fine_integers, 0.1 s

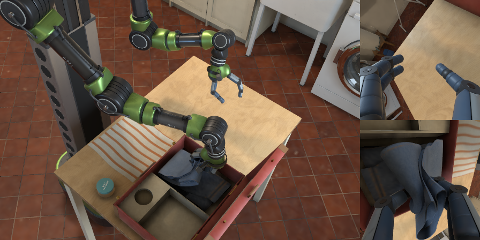R 614 -40 141, -42 0 -91, -91 1 42, 8, tips 0 -10 143, 12 15 146, -12 15 146. L 525 283 176, 66 -5 -75, -63 -58 -52, 60, tips 0 39 146, 12 -38 147, -12 -39 147. Base. Camera 971 -680 1323, -36 50 -79, 78 63 5
61400,-4039,14060,19737,-19836,-4366,807,0,-985,14324,1152,1537,14637,-1151,1527,14618,52499,28272,17571,-23895,12605,-9301,6036,0,3898,14554,1151,-3842,14673,-1152,-3854,14674,0,0,0

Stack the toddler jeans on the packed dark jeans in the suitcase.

63573,-4051,11748,20041,-20142,-3896,0,0,-21,13904,1151,499,14251,-1151,401,14185,52488,28265,17577,-23892,12608,-9299,5979,0,3926,14556,1151,-3817,14669,-1151,-3821,14671,1,-3,-2
